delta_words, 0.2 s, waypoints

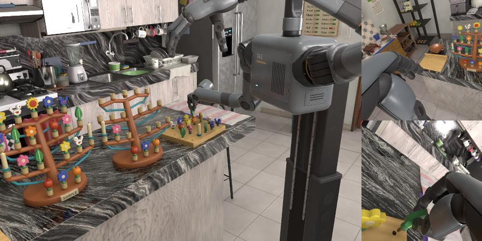R 54 638 1948, -3 97 26, -48 -24 84, 0, tips 16 35 124, 25 59 125, 6 44 68, -13 41 60. L 34 102 755, -10 94 33, 99 7 11, 96, tips 17 13 122, 29 -106 123, 6 -107 125, -18 -107 121. Base. Camera 743, -1 35 94, 100 3 0

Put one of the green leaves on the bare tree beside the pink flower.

R left 4 up 42 near 7 tipaway 0t502507498i499493498m500500500r500500500 L near 1 B500500500
